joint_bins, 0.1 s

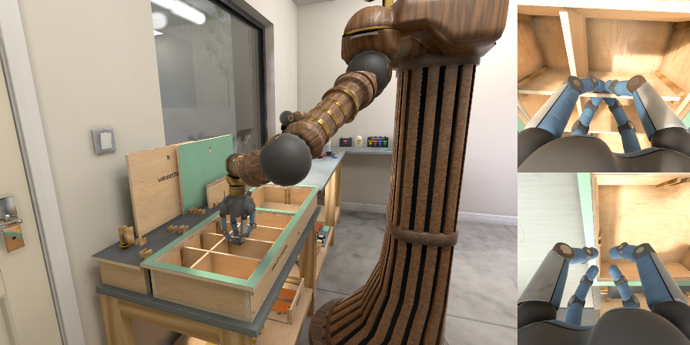R joints 78 73 -101 127 70 -91 6, 503 -354 120, 0 0 -100, 71 70 0, 35, tips 0 -28 178, 28 0 178, 0 28 179, -28 0 179. L joints 74 66 -115 120 55 -82 102, 503 311 -13, 2 1 -100, -68 -73 -2, 8, tips 0 14 176, 11 3 175, -2 -14 176, -13 -3 176. Torso joints 399. Base. Camera 70 1174 452, 36 -91 -22, -93 -36 -3

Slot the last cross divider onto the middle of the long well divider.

128 128 128 128 128 128 128 46 128 128 128 128 128 128 128 128 128 128 128 128 128 128 128 128 128 128 128 0 129 135 132 136 131 132 125 118 134 118 125 134 128 128 128 128
